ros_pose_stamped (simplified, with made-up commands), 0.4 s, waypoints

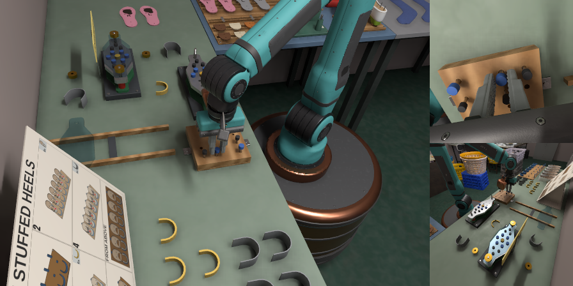R 466 241 815, 0 0 -100, 100 6 0, 18. Camera 650 865 1512, -19 -67 -72, -98 20 7
pose: {position: {x: 0.4662, y: 0.2406, z: 0.8146}, orientation: {x: 0.685, y: 0.729, z: -0.001, w: 0.000}}
gripper: {position: 0.0178}

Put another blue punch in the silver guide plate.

pose: {position: {x: 0.4664, y: 0.2406, z: 0.8314}, orientation: {x: 0.685, y: 0.729, z: -0.001, w: 0.000}}
gripper: {position: 0.0110}
